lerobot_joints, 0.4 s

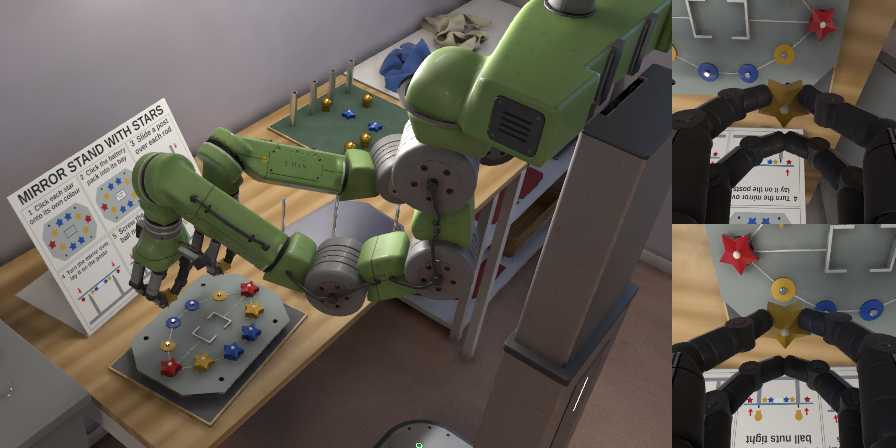R joints -48 40 9 55 133 123 85, 487 224 131, 10 1 -99, -15 99 0, 15, tips 19 -15 145, 18 17 146, -18 5 141, -18 -5 142. L joints 26 -11 59 72 118 152 10, 464 378 174, 10 2 -99, -15 99 0, 15, tips 19 16 146, 18 -15 146, -18 -4 142, -18 6 142. Torso joints 729. Base. Camera -329 1022 1172, 44 -64 -64, -78 -62 8
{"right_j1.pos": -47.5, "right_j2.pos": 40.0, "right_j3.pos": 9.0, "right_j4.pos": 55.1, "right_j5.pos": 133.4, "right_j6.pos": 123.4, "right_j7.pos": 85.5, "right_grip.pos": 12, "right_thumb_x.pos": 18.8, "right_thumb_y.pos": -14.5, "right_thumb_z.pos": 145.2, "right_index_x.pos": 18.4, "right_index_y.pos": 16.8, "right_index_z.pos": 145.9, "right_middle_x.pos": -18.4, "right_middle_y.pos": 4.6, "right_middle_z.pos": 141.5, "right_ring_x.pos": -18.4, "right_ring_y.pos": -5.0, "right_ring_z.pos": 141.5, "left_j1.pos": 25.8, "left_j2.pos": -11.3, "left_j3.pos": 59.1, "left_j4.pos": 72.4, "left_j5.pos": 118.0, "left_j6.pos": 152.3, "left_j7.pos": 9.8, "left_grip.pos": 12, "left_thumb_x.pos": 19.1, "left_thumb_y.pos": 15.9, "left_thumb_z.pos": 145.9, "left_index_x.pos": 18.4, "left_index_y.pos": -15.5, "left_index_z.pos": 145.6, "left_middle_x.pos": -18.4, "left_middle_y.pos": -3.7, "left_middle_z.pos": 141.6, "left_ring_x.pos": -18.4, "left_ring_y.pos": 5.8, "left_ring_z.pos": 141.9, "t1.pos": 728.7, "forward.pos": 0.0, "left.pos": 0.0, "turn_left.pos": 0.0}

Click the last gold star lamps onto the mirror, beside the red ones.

{"right_j1.pos": -47.5, "right_j2.pos": 40.0, "right_j3.pos": 9.0, "right_j4.pos": 55.1, "right_j5.pos": 133.4, "right_j6.pos": 123.4, "right_j7.pos": 85.5, "right_grip.pos": 0, "right_thumb_x.pos": 18.7, "right_thumb_y.pos": 13.9, "right_thumb_z.pos": 129.5, "right_index_x.pos": 18.4, "right_index_y.pos": -25.2, "right_index_z.pos": 119.0, "right_middle_x.pos": -18.4, "right_middle_y.pos": -23.1, "right_middle_z.pos": 123.3, "right_ring_x.pos": -18.4, "right_ring_y.pos": 22.4, "right_ring_z.pos": 122.7, "left_j1.pos": 25.9, "left_j2.pos": -10.3, "left_j3.pos": 54.8, "left_j4.pos": 74.4, "left_j5.pos": 120.6, "left_j6.pos": 149.1, "left_j7.pos": 12.3, "left_grip.pos": 1, "left_thumb_x.pos": 18.0, "left_thumb_y.pos": -14.7, "left_thumb_z.pos": 129.3, "left_index_x.pos": 17.4, "left_index_y.pos": 25.5, "left_index_z.pos": 118.6, "left_middle_x.pos": -18.4, "left_middle_y.pos": 24.7, "left_middle_z.pos": 122.4, "left_ring_x.pos": -18.4, "left_ring_y.pos": -23.3, "left_ring_z.pos": 122.7, "t1.pos": 728.7, "forward.pos": 0.1, "left.pos": -0.2, "turn_left.pos": 0.0}
